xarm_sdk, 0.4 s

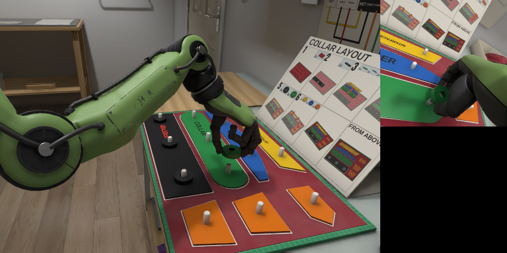R 568 -457 83, 0 0 -100, 52 -85 0, 34, tips 14 22 124, 24 71 126, 6 71 125, -10 43 56. Base. Camera 82 -661 397, 75 48 -45, 56 -83 3
arm.set_servo_cartesian([567.8, -457.2, 83.2, -179.9, -0.2, 31.6])
arm.set_gripper_position(302)
arm.move_thumb(14.4, 21.8, 124.4)
arm.move_index(24.1, 70.5, 125.6)
arm.move_middle(6.5, 71.2, 125.3)
arm.move_ring(-9.8, 42.6, 55.8)
base.move(0.0, 0.0, 0.0)

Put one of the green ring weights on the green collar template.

arm.set_servo_cartesian([570.7, -454.5, 41.6, -180.0, -0.3, 35.4])
arm.set_gripper_position(170)
arm.move_thumb(14.9, 33.9, 122.2)
arm.move_index(23.4, 64.8, 124.6)
arm.move_middle(6.3, 64.6, 123.5)
arm.move_ring(-9.8, 42.7, 55.7)
